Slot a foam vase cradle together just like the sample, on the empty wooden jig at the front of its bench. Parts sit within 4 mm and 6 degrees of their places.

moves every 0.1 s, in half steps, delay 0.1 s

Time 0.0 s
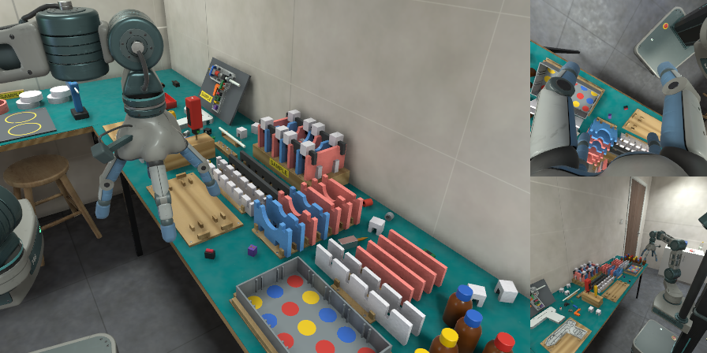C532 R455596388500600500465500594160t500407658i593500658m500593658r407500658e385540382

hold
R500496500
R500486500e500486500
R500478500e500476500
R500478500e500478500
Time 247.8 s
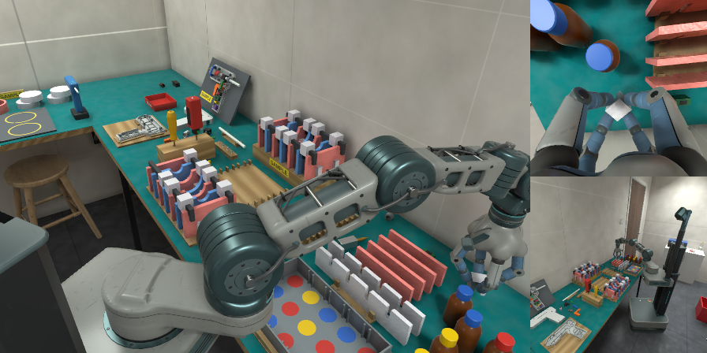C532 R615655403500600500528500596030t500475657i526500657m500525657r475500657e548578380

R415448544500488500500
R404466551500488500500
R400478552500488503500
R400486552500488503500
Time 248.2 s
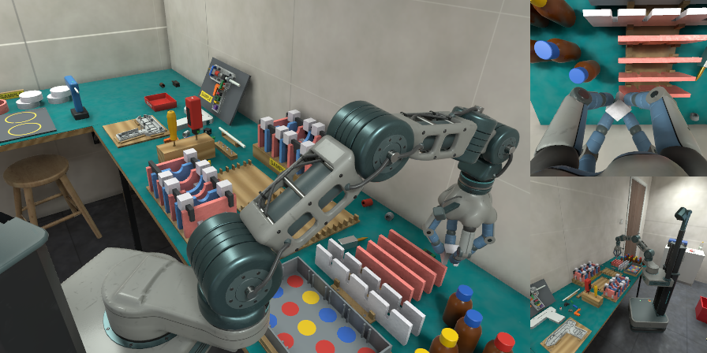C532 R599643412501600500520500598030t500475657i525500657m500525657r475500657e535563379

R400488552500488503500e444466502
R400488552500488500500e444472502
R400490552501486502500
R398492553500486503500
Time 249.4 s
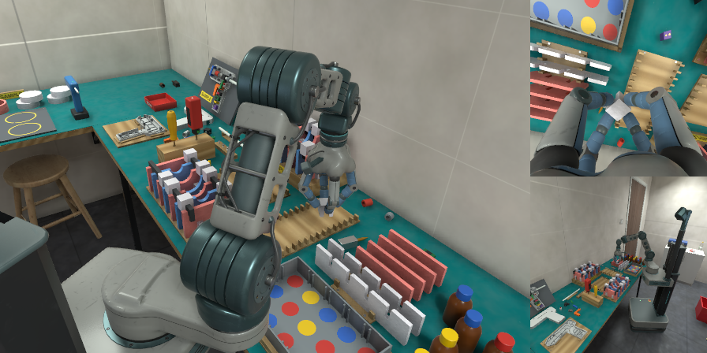C532 R534636445500600500493500600030t500475657i525500657m500525657r475500657e503545385

R400490552501486502500
R400492552500488503500
R400490552500488500500
R401490553500488500500
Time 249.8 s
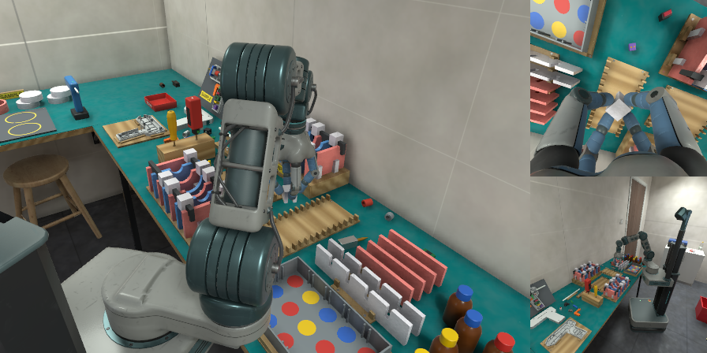C532 R513634456500600500484500599030t500475657i525500657m500525657r475500657e497545390

R401490553501488502500
R401490550500488503500
R401492550498488501500
R400492552500488500500
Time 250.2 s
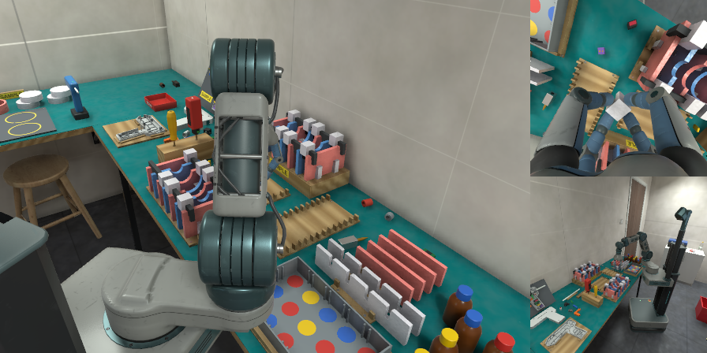C532 R489632468500600500474500596030t500475657i525500657m500525657r475500657e489545401

R401490553501486502500e467518548
R400490552501486502500
R401490550500488500500
R401490553500488500500
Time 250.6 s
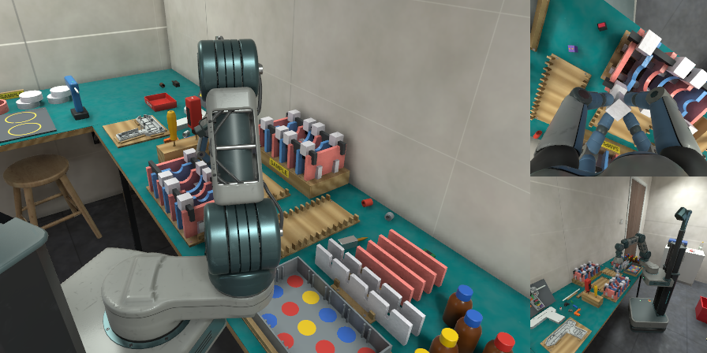C532 R470630478500600500466500594030t500475657i525500657m500525657r475500657e483548409

R401492553500488500500
R400492552501488502500
R400490552503488500500
R400492552503488500500e445532559
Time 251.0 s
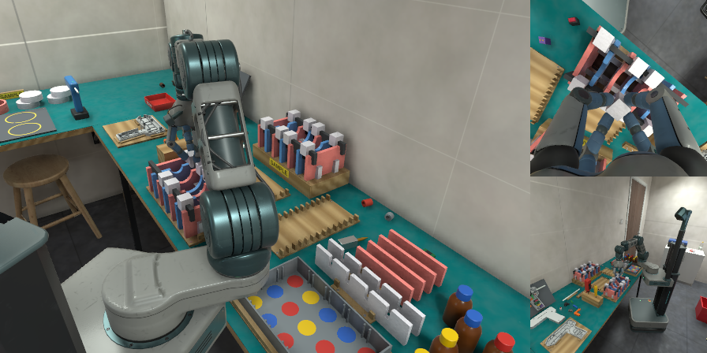C532 R449628489500600499458501591030t500475657i525500657m500525657r475500657e473552423

R401496550500488500500
R404508551500488500500
R407524548500488500500
R434542534501490502500
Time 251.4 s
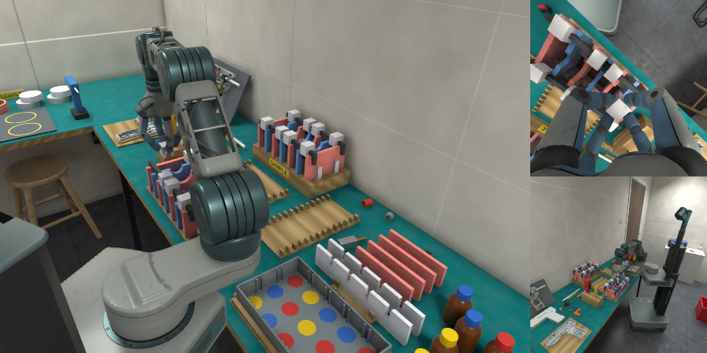C532 R428627500500600499450501586030t500475657i525500657m500525657r475500657e460558436

R466552518501492502500
R489538506
R498518501
hold
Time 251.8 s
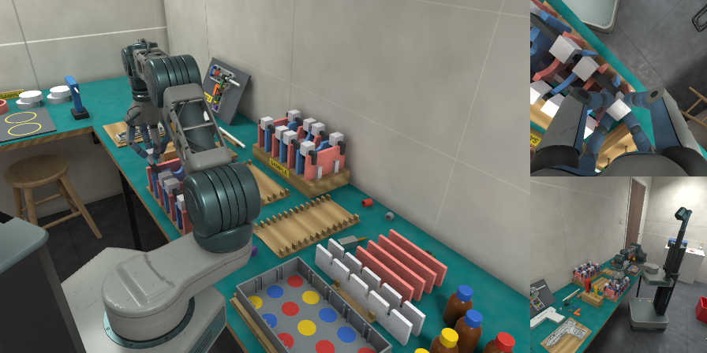C532 R418636505500600499445501583030t500475657i525500657m500525657r475500657e453564443

R502500499
R500500500
hold
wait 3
R500508500497500497500
